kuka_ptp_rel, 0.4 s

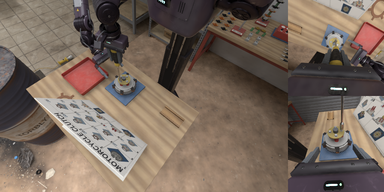R joints 73 74 -124 107 -15 33 -149, 337 -178 936, 1 84 -54, 100 -1 0, 110. L joints 136 -11 -124 105 -36 33 -133, 367 -91 1112, -1 -1 -100, 32 -95 1, 29. Torso joints 862. Base. Camera 611 255 1539, -38 -28 -88, -65 76 4

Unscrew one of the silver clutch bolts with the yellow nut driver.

R: PTP_REL {A1 0.03, A2 -0.03, A3 0.02, A4 0.00, A5 -0.03, A6 -0.02, A7 0.06}
L: PTP_REL {A1 0.30, A2 -1.07, A3 -1.34, A4 -0.18, A5 2.01, A6 0.03, A7 -7.25}
L: GRIP(0.2)
